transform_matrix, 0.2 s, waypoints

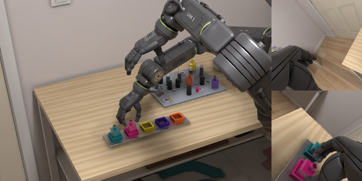R 586 5 63, 0 0 -100, 70 71 0, 36, tips 13 14 104, 20 63 106, 5 63 105, -9 36 47, -18 35 43. L 433 217 412, 0 0 -100, -93 -38 0, 81, tips 13 10 103, 18 -89 104, 3 -90 105, -11 -90 102, -24 -88 86. Base. Camera 34 1256 993, 33 -80 -51, -93 -36 -4
right matrix: -0.713 0.701 0.002 0.586 0.701 0.713 0.001 0.005 -0.001 0.002 -1.000 0.063; gripper: 0.036; thumb: 0.013 0.014 0.104; index: 0.020 0.063 0.106; middle: 0.005 0.063 0.105; ring: -0.009 0.036 0.047; little: -0.018 0.035 0.043
left matrix: 0.380 -0.925 -0.002 0.433 -0.925 -0.380 0.001 0.217 -0.002 0.001 -1.000 0.412; gripper: 0.081; thumb: 0.013 0.010 0.103; index: 0.018 -0.089 0.104; middle: 0.003 -0.090 0.105; ring: -0.011 -0.090 0.102; little: -0.024 -0.088 0.086
base: 0.000 0.000 0.000

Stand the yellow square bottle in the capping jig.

right matrix: -0.701 0.713 0.001 0.583 0.713 0.701 0.000 -0.021 0.000 0.000 -1.000 0.090; gripper: 0.038; thumb: 0.013 0.013 0.104; index: 0.020 0.064 0.106; middle: 0.005 0.064 0.105; ring: -0.008 0.034 0.051; little: -0.018 0.033 0.048
left matrix: 0.380 -0.925 -0.001 0.433 -0.925 -0.380 0.002 0.217 -0.002 0.001 -1.000 0.412
